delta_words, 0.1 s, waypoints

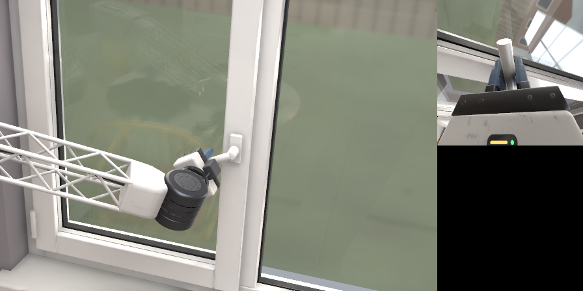R 12 651 1301, 28 -1 96, -50 -85 14, 20. Camera 2041, 2 43 90, 100 -6 0

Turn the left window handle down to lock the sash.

R right 18 down 21 near 2 tipnear 6 tipright 20 close 19
